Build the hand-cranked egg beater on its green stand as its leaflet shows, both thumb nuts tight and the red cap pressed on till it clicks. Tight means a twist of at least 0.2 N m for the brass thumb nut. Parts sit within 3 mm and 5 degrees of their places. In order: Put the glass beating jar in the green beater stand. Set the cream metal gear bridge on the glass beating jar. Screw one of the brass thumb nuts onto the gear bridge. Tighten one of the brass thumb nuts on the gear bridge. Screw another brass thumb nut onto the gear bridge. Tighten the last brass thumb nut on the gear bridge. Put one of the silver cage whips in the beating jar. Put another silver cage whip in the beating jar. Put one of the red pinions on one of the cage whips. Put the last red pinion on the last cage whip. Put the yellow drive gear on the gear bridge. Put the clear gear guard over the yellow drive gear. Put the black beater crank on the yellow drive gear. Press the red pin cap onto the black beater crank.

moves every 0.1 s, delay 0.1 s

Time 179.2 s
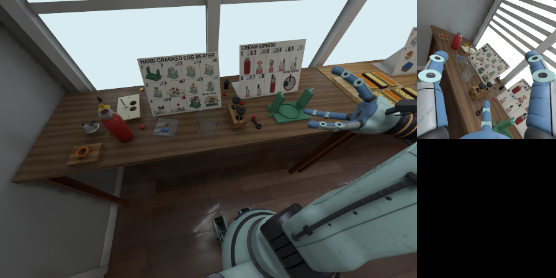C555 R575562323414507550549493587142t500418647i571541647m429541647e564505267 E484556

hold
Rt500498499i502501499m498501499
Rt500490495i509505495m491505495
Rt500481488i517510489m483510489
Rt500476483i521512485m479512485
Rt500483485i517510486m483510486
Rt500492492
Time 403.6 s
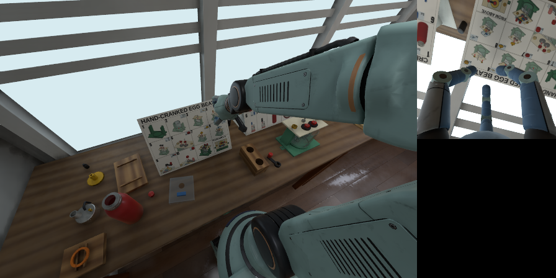C550 R510590364479573565402489481041t500471646i525514647m475514647e545504249 E475550

B499536500
B499537500
B500536500
B500534500
B500532500
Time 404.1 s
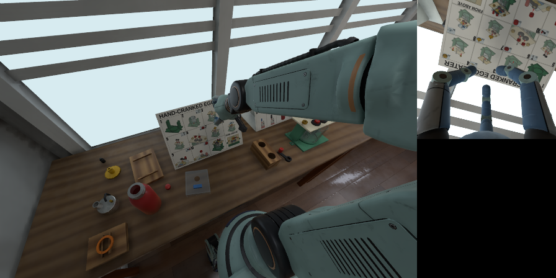C550 R510590364479573565402489481041t500471646i525514647m475514647e546504249 E475550

B500529500
B500525500
B500521500
B500516500
B500511500
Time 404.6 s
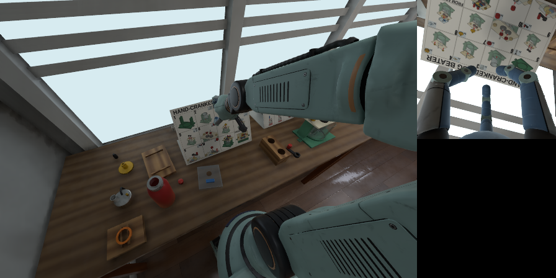C550 R510590364480573565402489481041t500471646i525514647m475514647e546504249 E475550

hold
hold
hold
hold
hold
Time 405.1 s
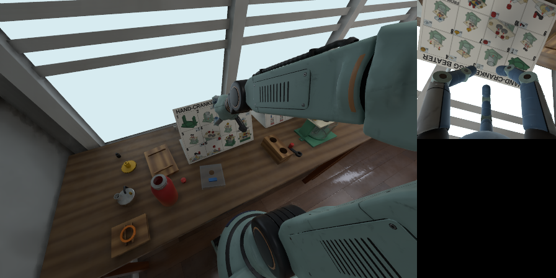C550 R510590364479573565402489481041t500471646i525514647m475514647e545504249 E475550

hold
hold
R499500500
R489502498499498500500
R477505496498495499500
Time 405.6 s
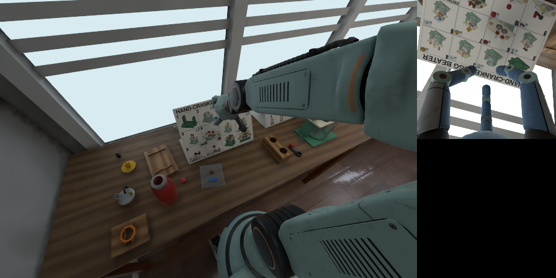C550 R510590364479573565402489481041t500471646i525514647m475514647e545504249 E475550

R464509494498492499500
R452512492497489499500
R446513491497488499500
R442514490497487499500
R441516489496487499500
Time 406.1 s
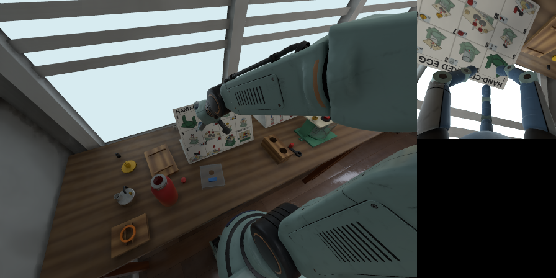C550 R489595360472576558406491467041t500471646i525514647m475514647e544504258 E475550

R441517489496487499500
R442518489497487499500
R442518489498487499500
R442519489498487499500
R441521488499487498500
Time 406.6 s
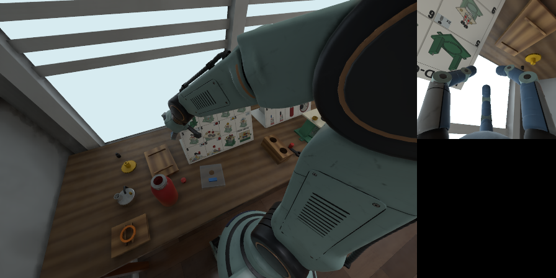C550 R458604354463580546416491447041t500471646i525514647m475514647e532506272 E475550

R443523488499487498500
R443524488499487498500
R444525489499488497500
R445526489498488495500
R446527489496488490500
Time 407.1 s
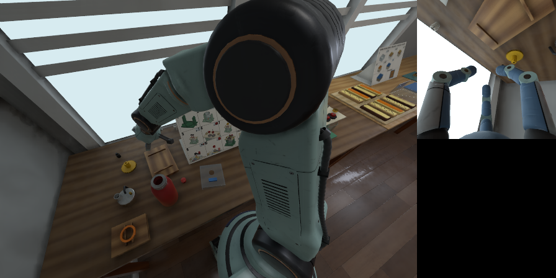C550 R430615348458583536428494431041t500471646i525514647m475514647e512514284 E475550

R446529490493489486500
R450530492489490482500
R454531492487490479500
R462531493487492480500
R470531496488494482500
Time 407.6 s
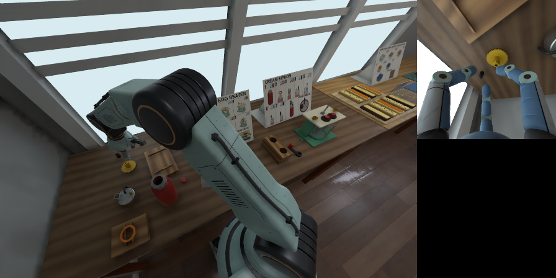C550 R400632342480597514445501417042t500471646i525514647m475514647e483537294 E475550

R480529497491496487500
R490523499495498493500
R497514500
R500506501
hold
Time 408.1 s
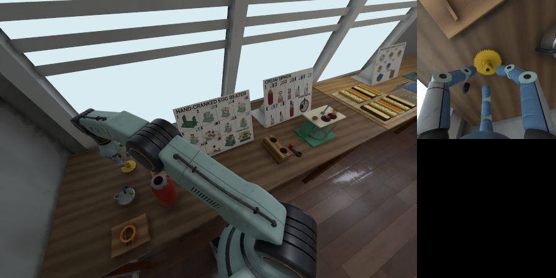C550 R392646339500600500450500413042t500471646i525514647m475514647e467566299 E475550

R500500500500500500500
hold
hold
hold
hold
R501507499
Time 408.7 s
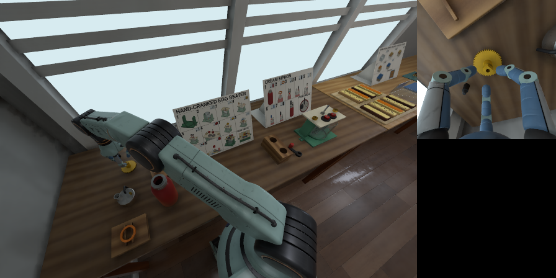C550 R392646339500600500450500413042t500471646i525514647m475514647e467566299 E475550

R502514498
R502517498
R501516499
R500514500
R500513500
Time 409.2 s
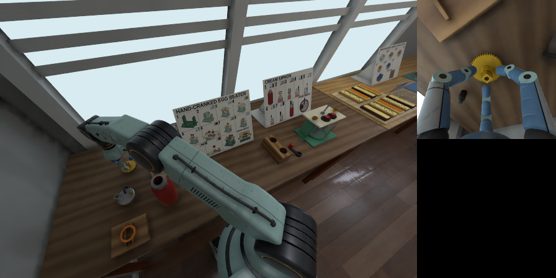C550 R392654339500600500450500413042t500471646i525514647m475514647e466567299 E475550

R500508500
hold
hold
Rt500505500i495497500m506497500
Rt500511500i490494500m511494500
Rt500511500i489494500m511494500
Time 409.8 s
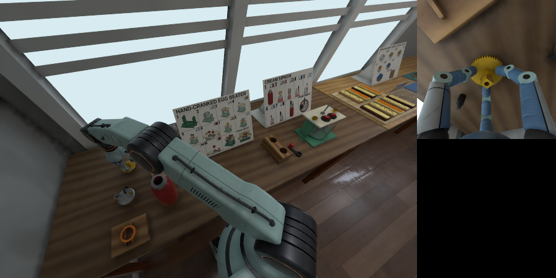C550 R392656339500600500450500413039t500472646i524514647m476513647e466568300 E475550

Ri495497499m505497499
Rt500505500i496497499m504498499
Rt500502499i495497498m505497498
Rt500507496i488493494m513493494
Rt500513493i481489489m519489489
Rt500514493i480489488m520489488
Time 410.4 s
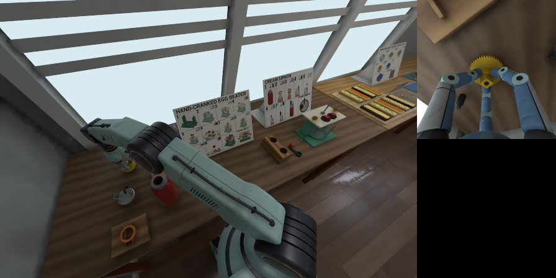C550 R392656339500600500450500413019t500482646i515508647m485508647e466568300 E475550

hold
Rm519491489
hold
hold
R501489500
R505477500501501500500
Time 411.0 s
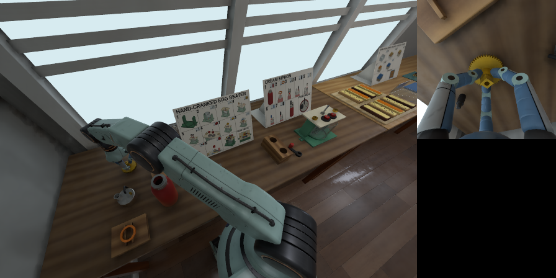C550 R392656339500600500450500413017t500483646i515508646m486507646e466568300 E475550

R515467501501504500500
R527463503502507500500
R539462505502509500500
R546465504501511500500
R551469505501512500500
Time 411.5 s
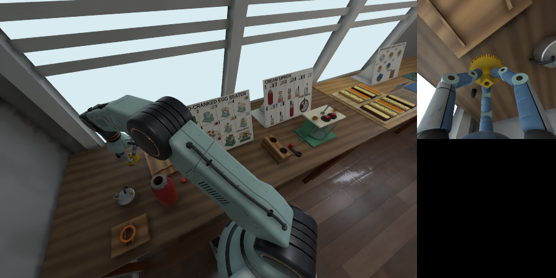C550 R403640340499600503443502418017t500483646i515508646m486507646e475549298 E475550

R554474506500513500500
R557478507499514500500
R556482507499514499500
R557484507499514499500
R558485507499514500500
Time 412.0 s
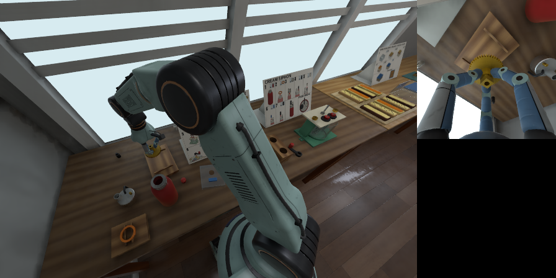C550 R435626344499600503423501436017t500483646i515508646m486507646e496527295 E475550

R557487508498514500500
R557487509498514499500
R558488510499515499500
R557489511499515499500
R558490512499515499500
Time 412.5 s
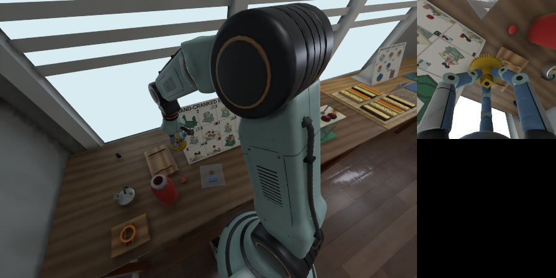C550 R463619348498600502410499457017t500483646i515508646m486507646e515515291 E475550

R556490513499514499500
R556491514500514499500
R557491515500514499500
R550492513500513499500
R542493511499511499500
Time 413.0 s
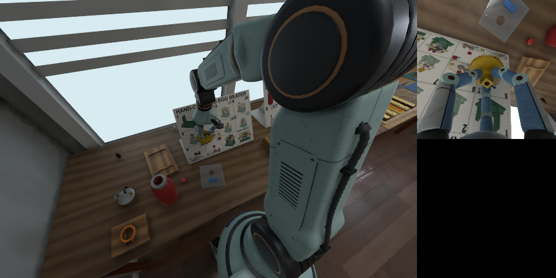C550 R496614356498600501401499484017t500483646i515508646m486507646e529510286 E475550

R532495509500508499500
R521497507500505499500
R510498503
Ri479490488m519492489
hold
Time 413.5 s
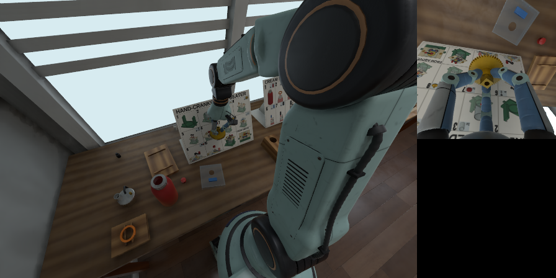C550 R509612359499600501400499495017t500483646i515508646m486507646e533509286 E475550

hold
hold
B500497500
B500491500
B500485500
B500480500
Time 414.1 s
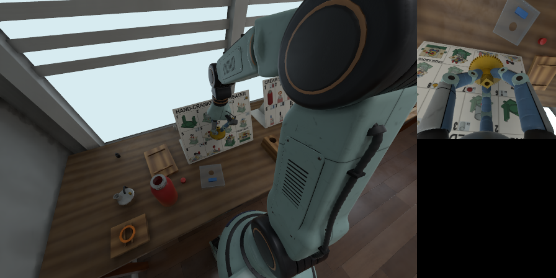C550 R509612360500600501400500495017t500483646i515508646m486508646e534509286 E475550

B500475500
B500471501
B500468501
B500465500
B500465500
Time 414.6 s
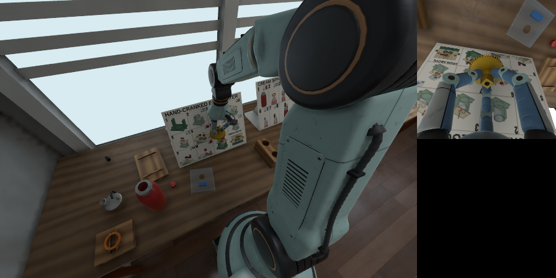C550 R509612359500600501400500495017t500483646i515508646m486508646e534509286 E475550

B501464501
R500500500 B501465501
B500468500
B500471500
B500475500
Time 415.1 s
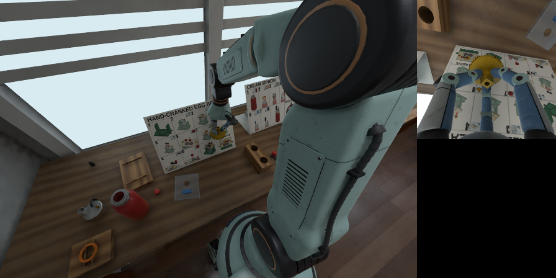C550 R509612359499600501400499495017t500483646i515508646m486508646e533509285 E475550

B500479500
B500484500
B500490500
hold
hold
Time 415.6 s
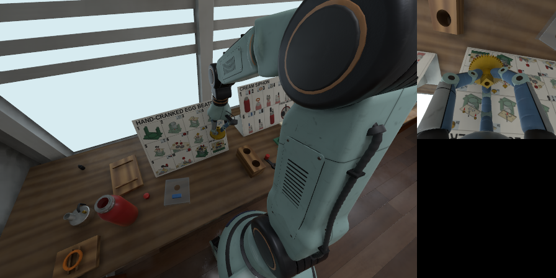C550 R509612359499600501400499495017t500483646i515508646m486508646e533509285 E475550

hold
hold
hold
R511498503500503500500
R523496506500506500500
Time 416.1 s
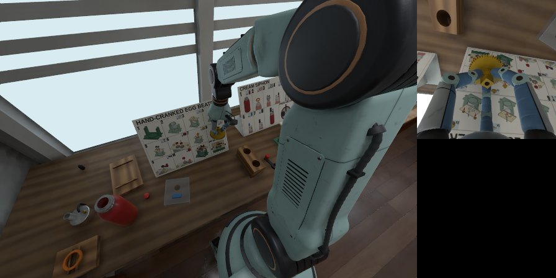C550 R509612359499600501400499495017t500483646i515508646m486508646e533509285 E475550

R537494510500509500500
R547492513500512500500
R555491515500514500500
R557491515500514500500
R558491515500515499500
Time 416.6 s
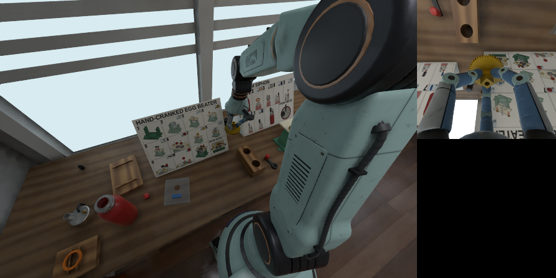C550 R527609364499600501401499511017t500484646i515508646m486508646e538509286 E475550

R559491515500516499500
R559491516500515499500
R560491517500515499500
R559492516500515500500
R558492516500515500500t501513494i479491488
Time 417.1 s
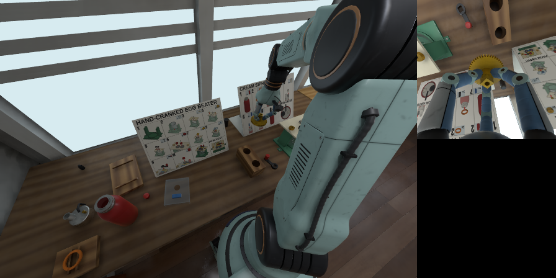C550 R562603374499600501409499540017t500483646i515508646m486508646e547511293 E475550

R558491516500515499500
R559492516500515499500
R559493516500515499500
R559494516500515499500
R559495516500515499500
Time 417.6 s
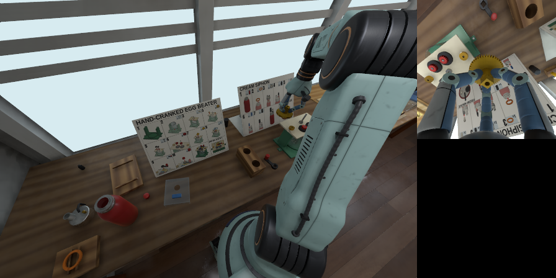C550 R594599382498600501423498564017t500484646i515509646m486508646e560518304 E475550

R559498516500515500500
R552505514500513500500
R544512512500511499500
R526516507500507499500
R512516503
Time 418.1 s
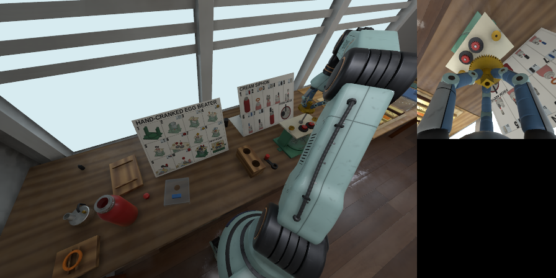C550 R622600390498600500442499581017t500484646i515509646m486508646e576533317 E475550

R503509501t501512494m519493490
R500503500
hold
hold
hold
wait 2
